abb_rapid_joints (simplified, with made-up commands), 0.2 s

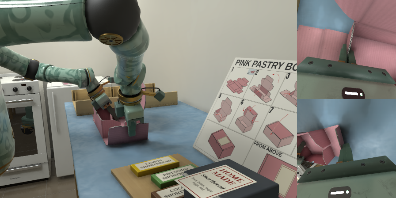R joints 102 44 -118 109 98 -48 91, 473 -139 52, 16 37 -92, -19 -90 -39, 0. L joints 63 42 -77 104 59 -78 77, 552 170 18, 53 -11 -84, -21 -98 -1, 2. Torso joints 338. Base. Camera 122 -868 317, 49 85 -20, 86 -50 -4
T_ROB_R: MoveAbsJ [101.9,44.1,-118.4,109.3,98.2,-48.5,90.5], v10, fine, tool0;
T_ROB_R: g_MoveTo 0.0;
T_ROB_L: MoveAbsJ [63.3,41.6,-76.6,104.0,59.2,-78.1,76.7], v10, fine, tool0;
T_ROB_L: g_MoveTo 2.4;
Set_torso [337.6];
Set_base [0.0,0.0,0.0];

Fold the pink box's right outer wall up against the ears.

T_ROB_R: MoveAbsJ [101.4,37.8,-119.0,102.4,108.0,-51.2,85.0], v150, fine, tool0;
T_ROB_L: MoveAbsJ [62.7,41.1,-77.1,103.0,58.0,-77.2,76.2], v40, fine, tool0;
T_ROB_L: g_MoveTo 0.0;
Set_torso [336.0];
Set_base [-0.1,-0.1,0.0];
